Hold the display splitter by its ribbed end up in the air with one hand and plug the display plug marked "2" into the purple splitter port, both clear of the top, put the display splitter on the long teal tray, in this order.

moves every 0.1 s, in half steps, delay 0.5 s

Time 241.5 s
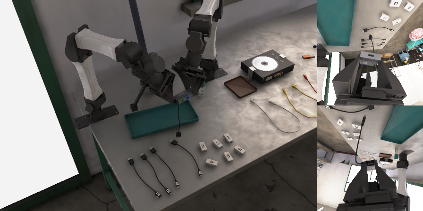C543 R499712482569571518445534577021 L514707492464572441549461422049

R477472493499502499500 L499498499
R461458481500506497500 L493498505501504501500
R446448467501512496503 L484498512503508503500
R430454447503522494500 L463500526507516504500
R418470430505534494503 L441500538513524506500
R410480415510542495500 L420498549516532509500
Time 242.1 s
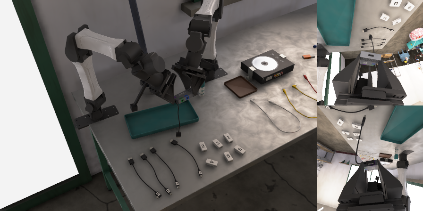C543 R499712482568571518445533577036 L514707492463572441549461422049

R407490407511546497503 L412496552517536511500
R404498407514550497500 L409496555519540512500
R404500407514550497503 L411498559522540512500
R402502405515552498500 L409502561522540512500
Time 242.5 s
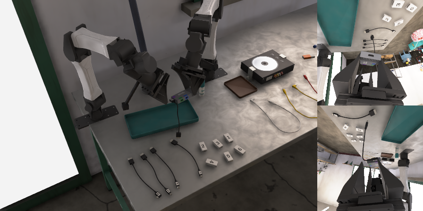C543 R491707477569571514451532581039 L512708494461574445547464419049

R404506407515550498500 L415508558519536512500
R418506417514542499500 L437526545513528509500
R435506438513534498500 L466544528507520507500
R461502462 L498568514
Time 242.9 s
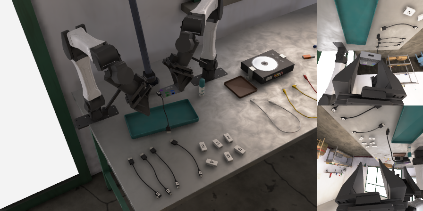C543 R476706460572569499474528592045 L498709503449577462532476408049

R482498484506510497503 L522584509
L541580505497502503500
L552574502
L558572499494500503500
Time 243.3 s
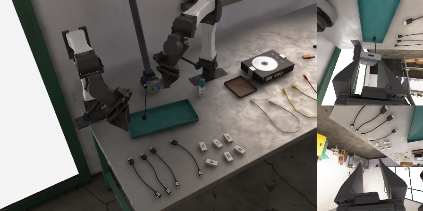C543 R460707444570569483502522598048 L485711513439577482514488402049

L558574499496502502500
L554574500
L547572502499502501500
L540568504499502501500
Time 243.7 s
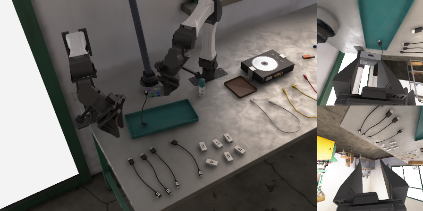C543 R455707440569570479511519598051 L488726515438578487510491401049

L533562503499502501500
L526554502
L518544501
L510530501501502501500
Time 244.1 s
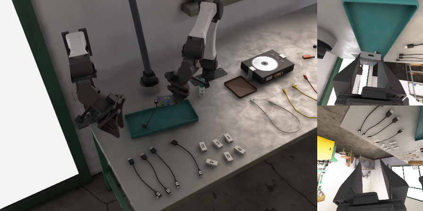C543 R455707440569570479511519598051 L498739514439578486510490401049

hold
hold
hold
L493516502
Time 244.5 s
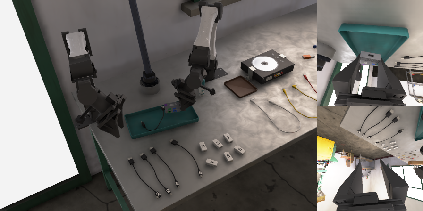C543 R455707440569570479511519598051 L505750515439578485510489401049

L487526502502502504500
L485532502
L486528503
L487526505502502504500
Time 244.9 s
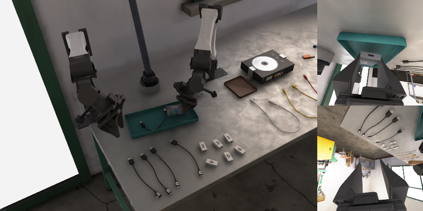C543 R455707440569570479511519598051 L506753515440579485510489401049

L490522505
L492516503
hold
L496512507
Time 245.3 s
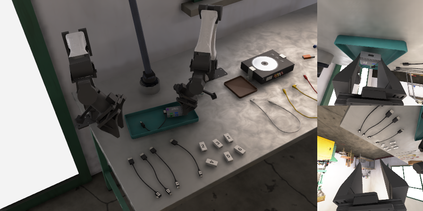C543 R455707440569570479511519598051 L506757515440578486510490401049

hold
L496512507504502501517
hold
hold
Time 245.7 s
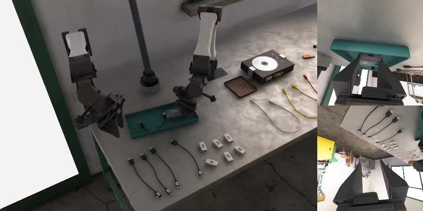C543 R455707440569570479511519598051 L505759515439578485510489401049

hold
L497508506
L499494504501502501500
L501474501
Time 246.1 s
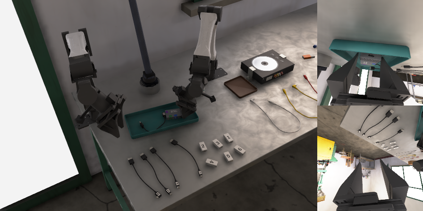C543 R455707440569570479511519598051 L504759515438577486510489401066

L504450498499502501500
L508426488
L517406478493500502500
L531398475
L544396475
L557396476497500500500
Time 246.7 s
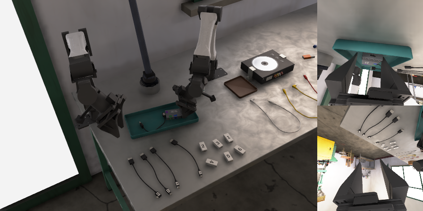C543 R455707440569570479511519598051 L505758515439578487509491401066

L563394476499500499500
L563396476
L551416479501500499500
L539440484
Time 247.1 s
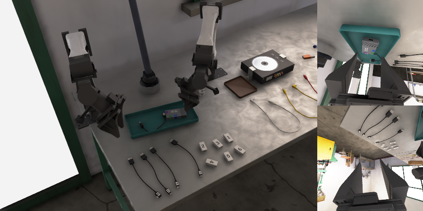C543 R455707440569570479511519598051 L509745513439578486509489401066

L522464490
L511480494
L503490497501500501500
hold
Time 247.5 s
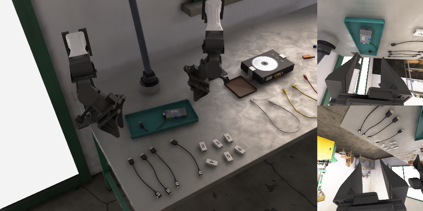C543 R455707440569570479511519598051 L520727508440579485509488401066

hold
hold
hold
hold
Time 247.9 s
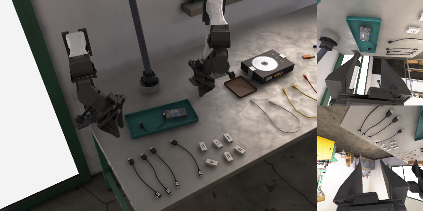C543 R455707440569570479511519598051 L524722507441579486509489401066

hold
hold
hold
hold
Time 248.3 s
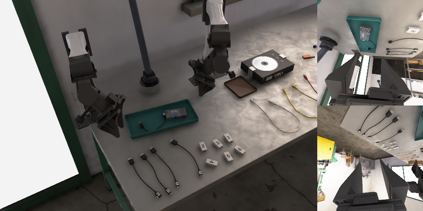C543 R455707440569570479511519598051 L524721507441579486509489401066

hold
hold
hold
hold
